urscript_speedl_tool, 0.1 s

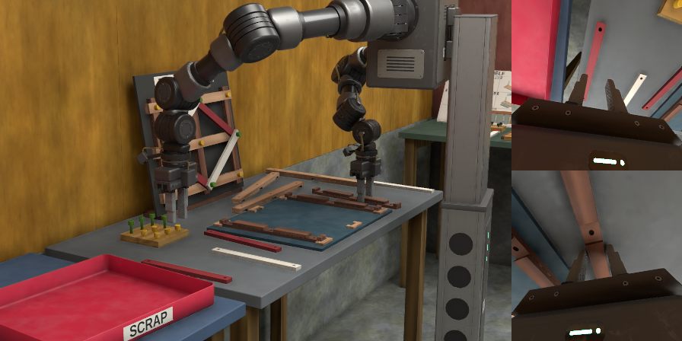R 344 615 2464, 0 100 0, 65 0 76, 36. L -185 501 1826, 0 100 0, 50 0 87, 34. Base. Camera 1432, 0 21 98, 100 0 0

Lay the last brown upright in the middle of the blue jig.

speedl(in_tool([0.000, 0.000, 0.000, 0.00, 0.00, 0.00]), a=5) # right
rq_move(255) # right
speedl(in_tool([0.000, 0.000, 0.000, 0.00, 0.00, 0.00]), a=5) # left
rq_move(177) # left
set_base([0.000, 0.000, 0.00])
